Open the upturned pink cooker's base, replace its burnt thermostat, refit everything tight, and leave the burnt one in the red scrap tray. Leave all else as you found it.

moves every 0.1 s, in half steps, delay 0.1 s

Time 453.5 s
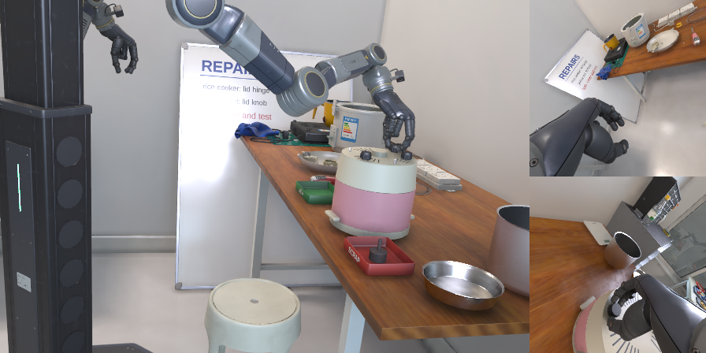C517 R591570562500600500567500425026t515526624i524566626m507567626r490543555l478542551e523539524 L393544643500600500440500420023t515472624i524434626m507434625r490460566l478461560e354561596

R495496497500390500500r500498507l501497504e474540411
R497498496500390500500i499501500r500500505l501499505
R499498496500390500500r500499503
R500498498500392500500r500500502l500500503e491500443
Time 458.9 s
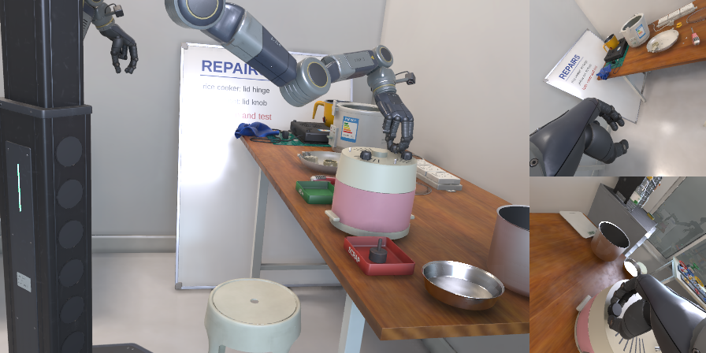C517 R591571562500600500540500408019t515530624i524563626m506564626r490543556l478542550e525533532 L393544642500600500440500420023t515472624i524434626m507434625r490460566l478461560e354561596

R498492498500428500500t500497500i500503500m500503500
R497494496500404500500t500496500i500504500m500504500
R495496497500394500500t500496500i500505500m500504500r500498503l500499501e477548406
R497498496500392500500r500498506l501498505
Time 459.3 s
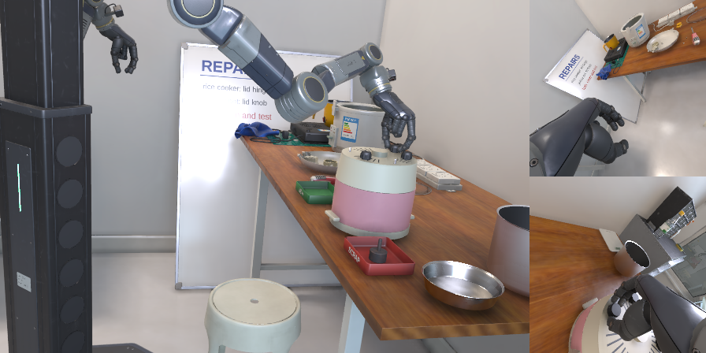C517 R591570562500600500574500433025t515527624i524566626m506567626r490543556l478542550e522542519 L393544643500600500440500420023t515472624i524434626m507434625r490460566l478461560e354561596

R497498496500390500500r500498506l500498504
R498498498502390500500i499500500r500500503l501498505
R500498498502392500500r500500502l500500503e491500441
R501498496500396500500r500500502l500500503
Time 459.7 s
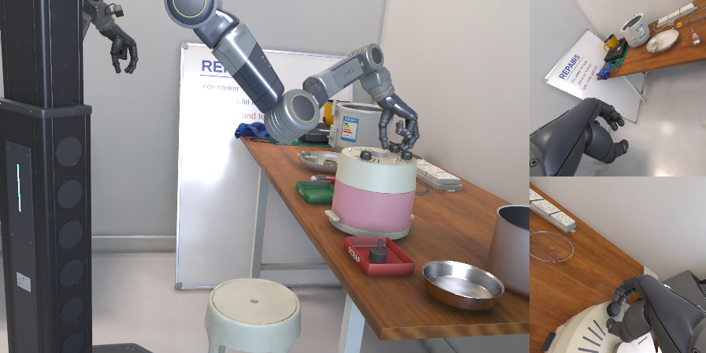C517 R591570562500600499600500509032t515524624i524571626m506571626r490540562l478540555e517548502 L393544642500600500440500420023t515472624i524434626m507434625r490460566l478461560e354561596

R501498496500396500500r500500502l500500502
R502498498502396502500r500500502
R502498498502396502500r500500502l501500501
R502498498502396502500
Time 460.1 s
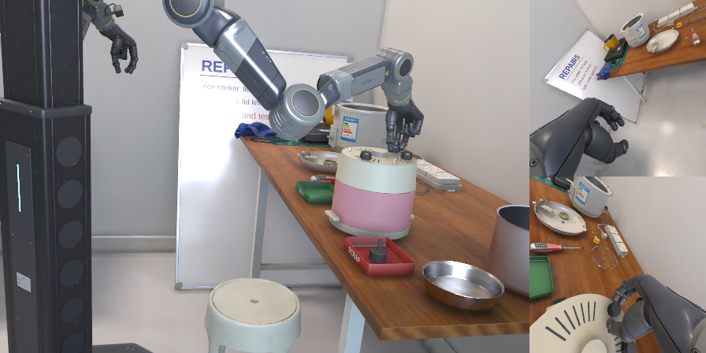C517 R591570561500600499556501583032t515524624i523570626m506571626r490540564l478539558e520543495 L393544642500600500440500420023t515472624i524434626m507434625r490460566l478461560e354561596

R500500500502408500500
R498502500502426500500
R498502500500454500500
hold
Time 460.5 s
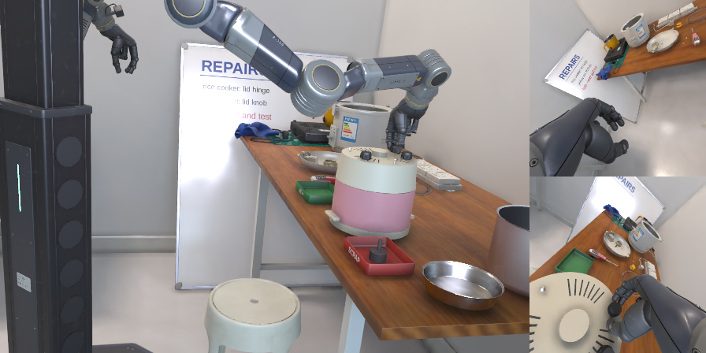C517 R591571561500600500491500600032t515524624i523570626m506571626r490540566l479540559e530531502 L393544642500600500440500420023t515472624i524434626m507434625r490460566l478461560e354561596

hold
hold
hold
Rt500504500i500495500m500494499
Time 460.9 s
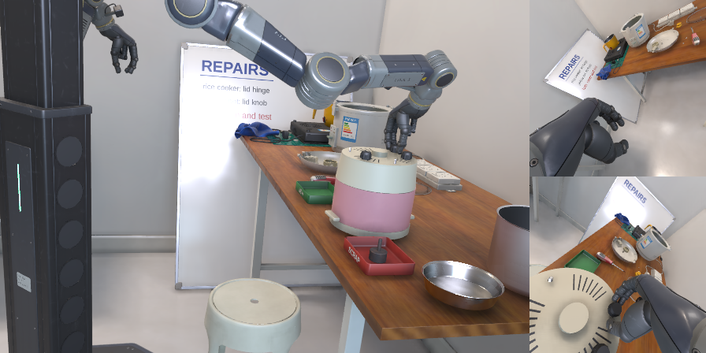C517 R591571561500600500484500599032t515524624i523570626m506571626r490540566l479540559e531528504 L393544642500600500440500420023t515472624i524434626m507434625r490460566l478461560e354561596

hold
Rt500504500i500494500m500494500
Rt500504500i500499500m500496500
Rm500501500
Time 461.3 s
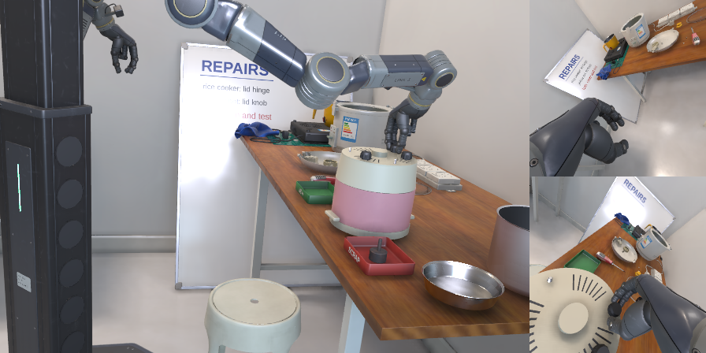C517 R591571562500600500484500599023t515528624i524566626m506565626r490540566l479540559e531529504 L393544643500600500440500420023t515472624i524434626m507434625r490460566l478461560e354561596

R497498496t500501500i500497499m500498499
Rt500507498i499492498m500494498r500500499l500500499
Rt501514496i499489497m500491497r500500497l500500497
R498498498500506500500t502516495i499489497m500490496
R497498496500528500500t502516495i499489497r500500497l501500498
R495498497500552498500r500500497l501501498e471542458
